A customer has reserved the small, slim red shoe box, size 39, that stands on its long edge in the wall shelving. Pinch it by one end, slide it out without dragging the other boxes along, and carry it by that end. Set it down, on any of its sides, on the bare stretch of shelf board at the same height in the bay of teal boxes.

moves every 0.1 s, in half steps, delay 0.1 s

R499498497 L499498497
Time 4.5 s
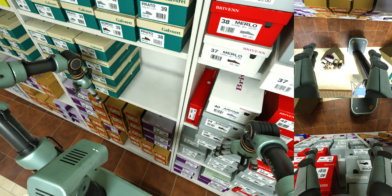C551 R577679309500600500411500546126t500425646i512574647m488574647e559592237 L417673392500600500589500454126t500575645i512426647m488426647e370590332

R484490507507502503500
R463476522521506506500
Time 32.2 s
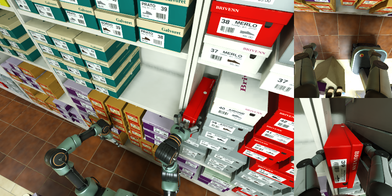C551 R545684365558510581581495442062t500458645i512537646m488536647e520756320 L417808392500600500589500454126t500575645i512426647m488426647e370725332

hold
hold
R489504478504496500500
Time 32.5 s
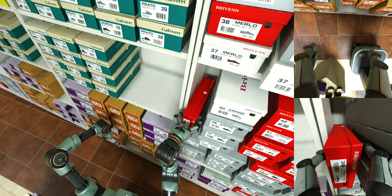C551 R545684365558510581581495442062t500458645i512537646m488536647e520756320 L417808392500600500589500454126t500575645i512426647m488426647e370725332

R479510461509492499500
R474508451512492498500
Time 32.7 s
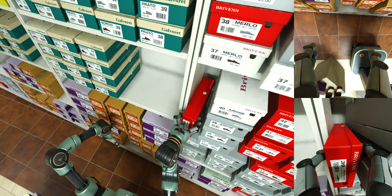C551 R542685361556507582583496444062t500458645i512537646m488536647e519759321 L417808392500600500589500454126t500575645i512426647m488426647e370725332

R478504452509492499500
R479492451511492500500
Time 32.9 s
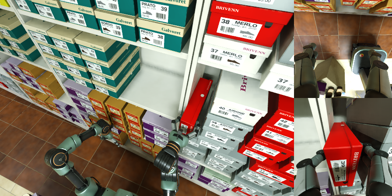C551 R540686357554504584584497446062t500458645i512537646m488536647e519760322 L417808392500600500589500454126t500575645i512426647m488426647e370725332

R478480452511494500500
R480466460509494499500
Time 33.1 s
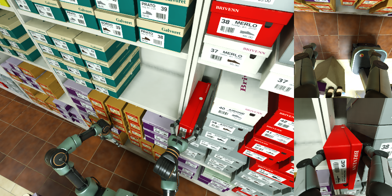C551 R538684352553501585585499447062t500458645i512537646m488536647e519759321 L417808392500600500589500454126t500575645i512426647m488426647e370725332

R480456464509494499500
R482448465509496499500
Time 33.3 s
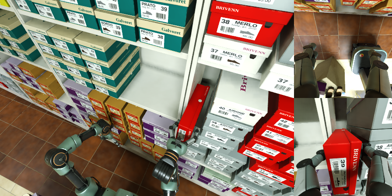C551 R537681349551499586586499449062t500458645i512537647m488536646e519756320 L417808392500600500589500454126t500575645i512426647m488426647e370725331

R485444468510496497500
R487440467510496497500
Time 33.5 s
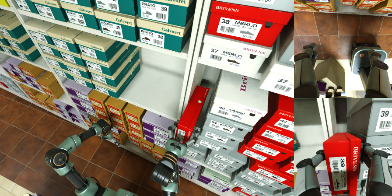C551 R535677347551497586586498449062t500458645i512537647m488536646e519754319 L417808392500600500589500454126t500575645i512426647m488426647e370725331

R492436467509496499500
R492436467509496499500
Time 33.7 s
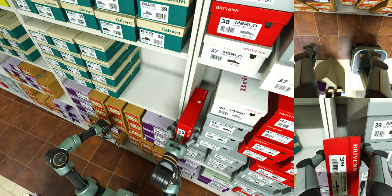C551 R534669343550495586587499450062t500458645i512537647m488536646e520746314 L417808392500600500589500454126t500575645i512426647m488426647e370725331

R492438467510496497500
R492442467510498497500
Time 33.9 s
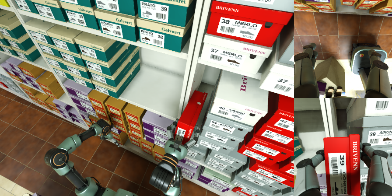C551 R533663340549493587587499451062t500458645i512537647m488536646e521741310 L417808392500600500589500454126t500575645i512426647m488426647e370725331

R490446466508498497500
R488448465508498497500
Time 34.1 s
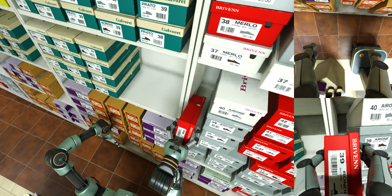C551 R532658337549491587587499451062t500457645i512537647m488536646e521737307 L417808392500600500589500454126t500575645i512426647m488426647e370725332

R486448464508498497500
R484452464508498497500
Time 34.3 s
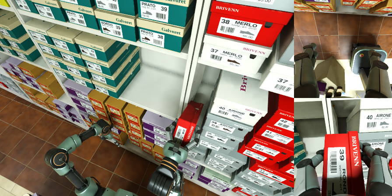C551 R531652333548489587588500452062t500458645i512537647m488536646e520733303 L417808392500600500589500454126t500575645i512426647m488426647e370725332

R481456462
R477462461505498498500
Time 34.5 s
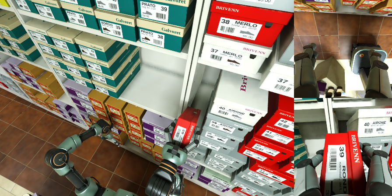C551 R529648330547488587588500452062t500458645i512537647m488536646e519729299 L417808392500600500589500454126t500575645i512426647m488426647e370725332

R472470461505498498500
R481482473
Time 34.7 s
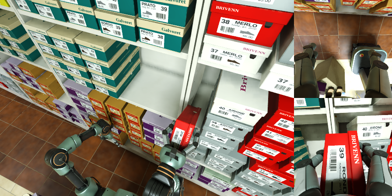C551 R526645326547486587588499452062t500458645i512537647m488536646e518727296 L417808392500600500589500454126t500575645i512426647m488426647e370725332

hold
hold
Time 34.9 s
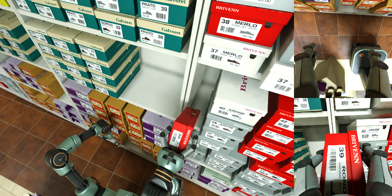C551 R525644325547486587588499453062t500457645i512537647m488536646e517726295 L417807392500600500589500454126t500575645i512426647m488426647e370725332

R503498499504498500500
R501496496
